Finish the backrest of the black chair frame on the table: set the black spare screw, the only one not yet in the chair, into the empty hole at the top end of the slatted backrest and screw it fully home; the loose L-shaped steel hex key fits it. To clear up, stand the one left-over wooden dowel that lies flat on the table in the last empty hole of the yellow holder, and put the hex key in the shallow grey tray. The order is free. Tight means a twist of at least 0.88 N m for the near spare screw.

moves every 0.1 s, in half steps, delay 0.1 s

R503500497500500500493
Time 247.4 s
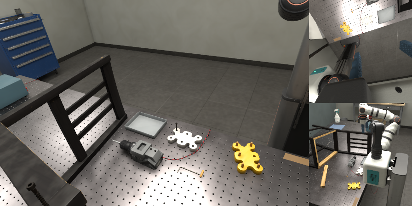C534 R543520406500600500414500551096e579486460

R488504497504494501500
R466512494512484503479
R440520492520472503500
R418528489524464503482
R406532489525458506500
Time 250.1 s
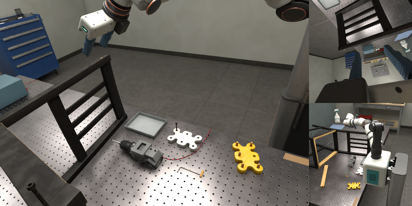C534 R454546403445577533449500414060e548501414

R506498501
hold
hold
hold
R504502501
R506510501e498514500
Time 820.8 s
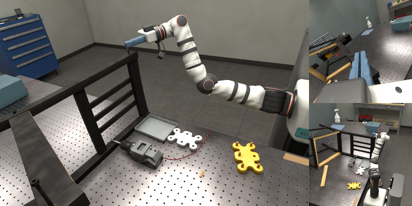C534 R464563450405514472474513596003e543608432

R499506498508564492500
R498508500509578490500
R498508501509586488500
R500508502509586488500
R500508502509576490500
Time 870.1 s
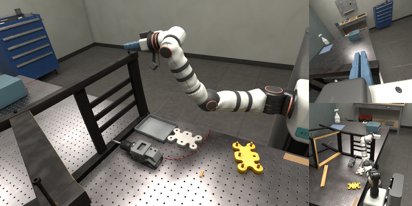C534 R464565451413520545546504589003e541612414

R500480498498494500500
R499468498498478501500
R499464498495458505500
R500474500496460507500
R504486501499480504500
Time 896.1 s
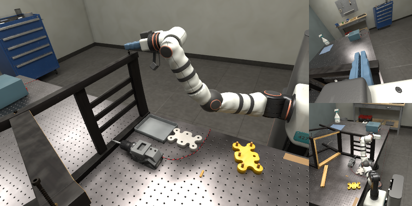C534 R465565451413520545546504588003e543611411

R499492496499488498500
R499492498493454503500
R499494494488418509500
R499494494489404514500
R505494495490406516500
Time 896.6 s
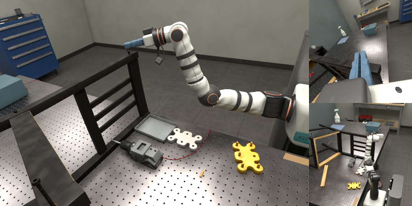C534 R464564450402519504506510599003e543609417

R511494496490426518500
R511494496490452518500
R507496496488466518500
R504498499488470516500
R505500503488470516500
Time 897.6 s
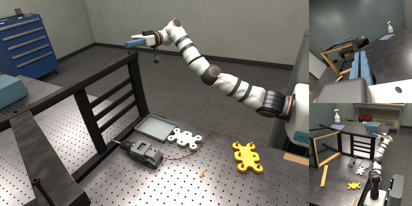C534 R465563450422490438437515576003e549601440

hold
hold
R502504499500504498500
R502506499
R505504497502504500500
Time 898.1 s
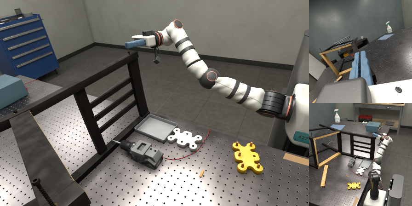C534 R466563451421491439439516577003e548602439

R505504497502506499500
R504504499503506497500
R504504499503504497500
R502504499503504495500
R503502497506502493500
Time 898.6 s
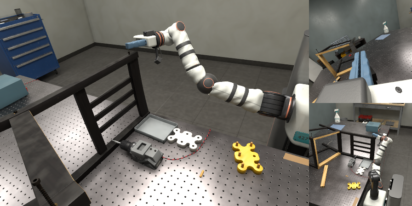C534 R466564450418494443443515581003e546607438

R503502497505502495500
hold
hold
R500504498504500493500
R499506496507502487500
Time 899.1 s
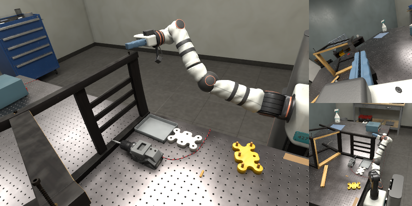C534 R466564450417497444444515581003e546605437

R499506496509504486500
R499508496509506488500
R499508496509516488500
R497508497507528487500
R497508497507542489500
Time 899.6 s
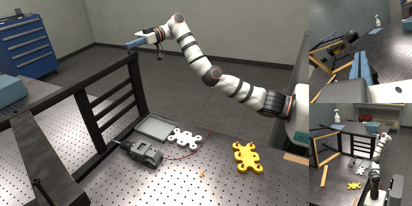C534 R465564450411511455457515589003e547599432

R499508498508552492500
R499508498510558492500
R498508500509568490500
R498508501509580488500
R498510501509586488500
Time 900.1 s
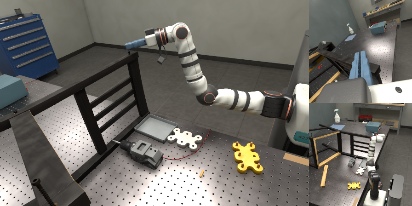C534 R465565451403518514515509598003e542612419

R500510502509584490500
R500508502509570490500
R500508502506556491500
R500508502504550493500
R500506498503536495500
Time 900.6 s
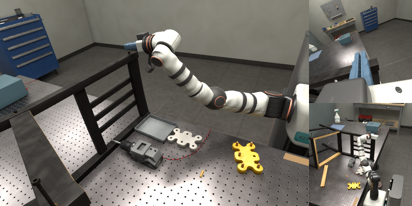C534 R465565451430521569570499571003e546603408

hold
R500508498498492500500
R500508498496476501500
R501506496496468501500
R501506496496468501500
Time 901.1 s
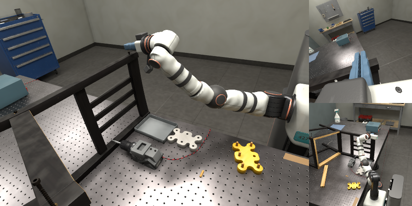C534 R465565451423521560562501579003e545607408

R501506496498472501500
R501506496498476501500
R501506496498486500500
R501506496499494498500
hold
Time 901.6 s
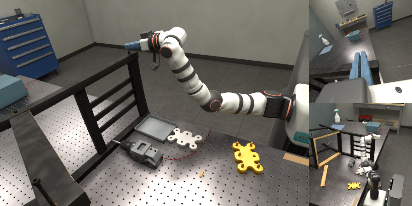C534 R465565451413519545546504589003e543611411

hold
R499498496499498498500
R499492496497490497500
R499492498493454503500
R499494494490416510500
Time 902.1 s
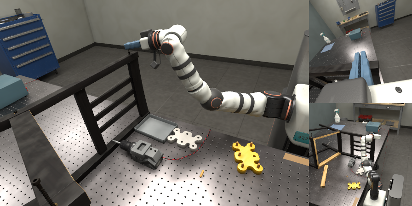C534 R464564451407521531533506594003e543609413

R499494494489404514500
R505494495489406514500
R512494494490424518500
R511492496487448522500
R506496499487462522500
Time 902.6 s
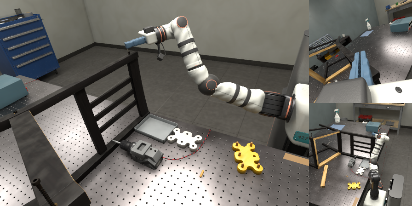C534 R465563450408508461462514591003e545604429

R506498501487464520500
R505500503485466519500
R506500499489476514500
R507504497495494505500
R507502496500502502500
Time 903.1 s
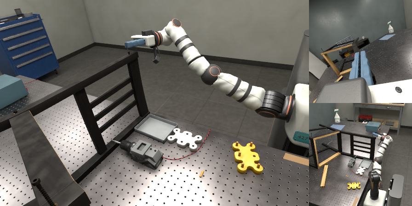C534 R466563451422489438437516576003e549601440

R504502493
R503500497500500500500
hold
hold
R503502497
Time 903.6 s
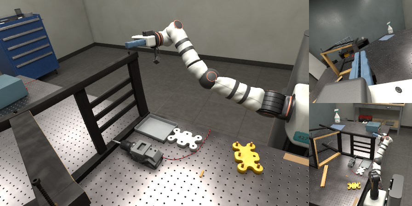C534 R466563451422489438437516576003e548603439

R503504497500502500500
R503504497500504500500
R503504497502506500500
R505504497502504499500
R505504497503504497500
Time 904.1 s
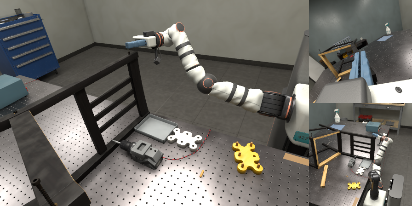C534 R466564451420489441440515579003e545609440

R505504497503504495500
R503506497506504493500
R503506497506502491500
hold
hold
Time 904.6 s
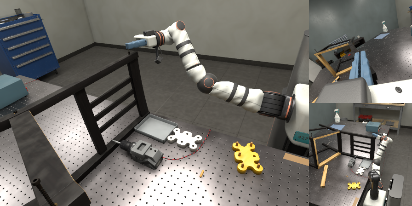C534 R466564450418495443443515581003e546607438

hold
R501504496506502491500
R499506494509502486500
R499508494511502486500
R499508494509506486500
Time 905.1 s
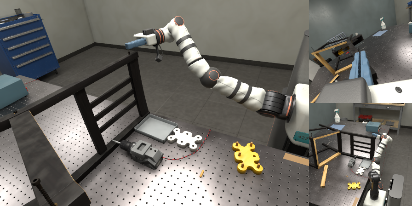C534 R465564450417503445446515583003e549598436

R499508496508516485500
R497508497507528487500
R497508497509542490500
R499508498508552492500
R499508498508558492500
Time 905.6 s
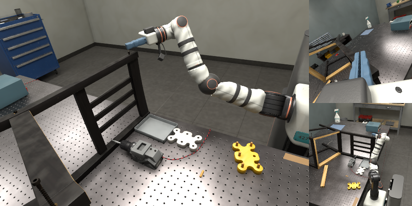C534 R465564450404514474475513596003e544608428

R498508500509568490500
R498510500509580488500
R498510501509586488500
R500510502509584488500
R500510502509570490500
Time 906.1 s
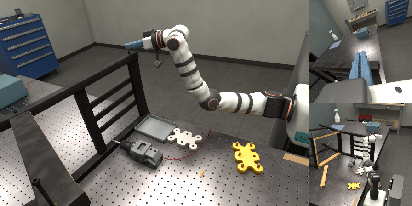C534 R465565451412520544546504589003e543611411

R500510502506556491500
R500510502504550493500
R500508498503536495500
hold
R500508498497494497500
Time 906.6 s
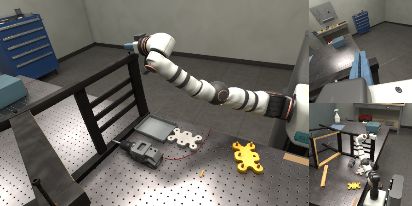C534 R465565451434520572574498568003e547601409

R500508498496476501500
R500508498496466501500
R501506496496468501500
R501506496496474501500
R501506496498478500500
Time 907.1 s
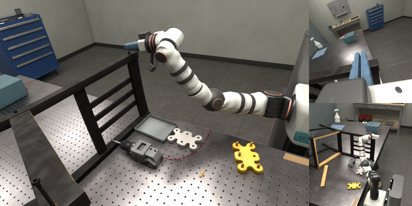C534 R465565451416520551552503585003e544610409

R501506496498486500500
R501506496499494498500
hold
hold
R501498496499498498500
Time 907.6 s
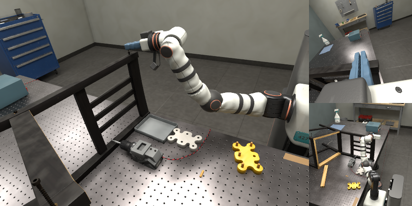C534 R465565451413520545546504589003e543611411

R500492498499488498500
R499492498493454503500
R499494496488418509500
R499494494489406514500
R505494497491408514500
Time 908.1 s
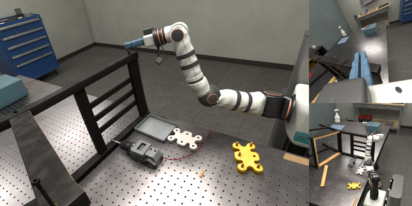C534 R464564450402517495497511599003e543608422

R511494496490424518500
R511494496487446522500
R506498499485462521500
R506500501485464519500
R505500503485464519500
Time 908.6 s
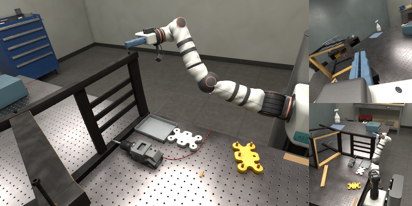C534 R465563450414499448449515585003e546604434

R506500499489478514500
R507504497
R504506493502502500500
hold
hold
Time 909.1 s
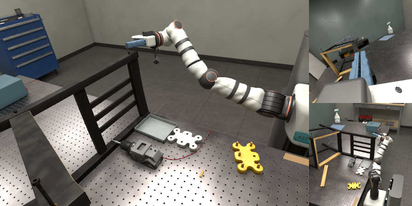C534 R466563450422489438437515577003e548603439

hold
R502504499500502500500
R504504499500504498500
R504504499500506498500
R504504499502506499500
